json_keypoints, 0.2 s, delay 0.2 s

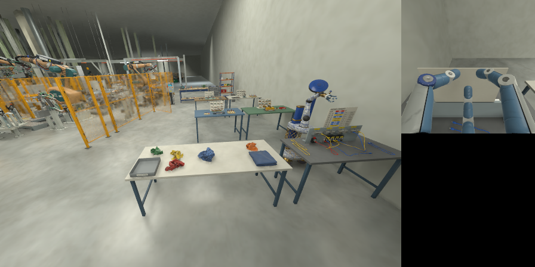R 451 3 658, 98 0 -18, -8 -87 -49, 35, tips 0 -26 146, 22 13 147, -22 13 147. Base. Camera 2445 -2113 1149, -90 2 -43, 4 100 -4
{"arm": {"points": [333.2, 2.5, 678.7, 453.6, 26.9, 671.2, 449.0, -20.9, 644.0], "thumb": [0.0, -25.6, 146.2], "index": [22.1, 13.1, 146.8], "middle": [-22.1, 12.7, 146.6]}, "base": [0.0, 0.0, 0.000]}

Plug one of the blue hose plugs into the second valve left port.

{"arm": {"points": [333.6, 2.2, 675.5, 453.7, 27.4, 666.1, 449.2, -21.2, 640.3]}}
